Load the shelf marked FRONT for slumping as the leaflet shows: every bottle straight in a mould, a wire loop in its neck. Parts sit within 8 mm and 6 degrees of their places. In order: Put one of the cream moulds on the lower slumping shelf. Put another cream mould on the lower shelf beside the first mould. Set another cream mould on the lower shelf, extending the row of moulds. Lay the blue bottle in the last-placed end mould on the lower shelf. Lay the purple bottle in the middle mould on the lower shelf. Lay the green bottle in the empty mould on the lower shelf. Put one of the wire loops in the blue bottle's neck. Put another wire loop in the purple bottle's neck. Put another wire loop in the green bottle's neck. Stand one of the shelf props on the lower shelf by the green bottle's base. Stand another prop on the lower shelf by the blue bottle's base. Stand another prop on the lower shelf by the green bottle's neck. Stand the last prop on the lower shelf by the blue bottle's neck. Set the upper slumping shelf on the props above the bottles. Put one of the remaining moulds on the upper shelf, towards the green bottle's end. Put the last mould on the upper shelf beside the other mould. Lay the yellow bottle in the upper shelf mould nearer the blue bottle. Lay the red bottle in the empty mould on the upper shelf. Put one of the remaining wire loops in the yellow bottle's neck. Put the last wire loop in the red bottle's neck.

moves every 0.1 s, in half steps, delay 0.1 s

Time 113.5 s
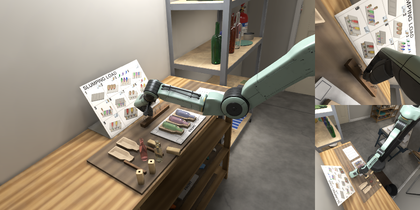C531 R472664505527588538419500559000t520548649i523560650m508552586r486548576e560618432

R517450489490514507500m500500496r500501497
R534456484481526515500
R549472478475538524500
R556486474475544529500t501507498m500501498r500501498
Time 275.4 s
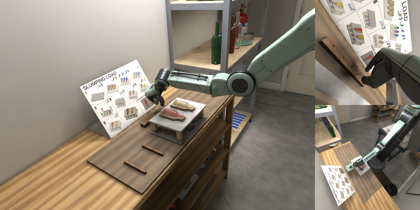C531 R486661523528588537420500560007t520537649i521574650m508552589r487549579e568599440

R499518499t500501500i500499500m499500500r500500501
R499514499t500504499i500496499m500500499r500500499
R499510499t501507498i501494498m500500496r500500497
Rt500498501i500503501m500500501r500500501
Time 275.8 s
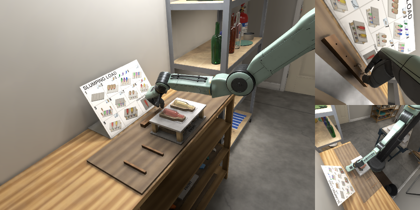C531 R486665523529588537420500560002t520541648i521570649m508552589r487549579e567598440

Ri499506502r500500502
Rt499494502m500500503
hold
Rt500502500i500498500
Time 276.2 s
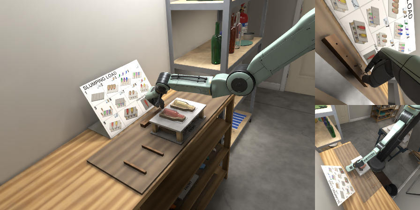C531 R486665523528588537420500560005t520539649i521573650m508552589r487549580e567599440

Rt500506500i501494500
hold
Rt500505500i501494500
Rt500505500i501494500
Rt500504500i501494500
